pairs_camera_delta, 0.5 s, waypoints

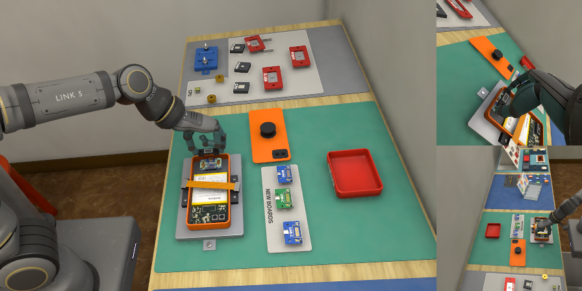R -21 8 791, 14 70 70, 99 -9 -11, 25, tips 13 13 105, 13 66 105, 6 36 58. Camera 611, -14 -70 -70

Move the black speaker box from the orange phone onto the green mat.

position x=+2 y=-48 z=+59 rotation rx=+0.5 ry=-0.1 rz=-0.1 grip=-15 thumb thumb_x=+1 thumb_y=+4 thumb_z=-1 index index_x=+0 index_y=-4 index_z=+0 middle middle_x=+0 middle_y=+0 middle_z=+1
